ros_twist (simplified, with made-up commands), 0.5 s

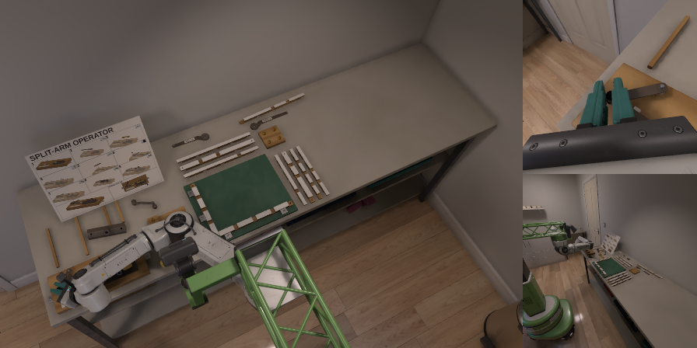R 707 609 915, 59 59 -54, 71 -71 0, 13. Base. Camera 33 221 2460, 44 -25 -86, -45 -89 4

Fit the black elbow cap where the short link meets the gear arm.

twist: {linear: {x: 0.001, y: 0.001, z: -0.001}, angular: {x: 0.00, y: 0.01, z: 0.00}}
gripper: {position: 0.024}
cmd_vel: {linear: {x: 0.000, y: 0.000}, angular: {z: 0.000}}
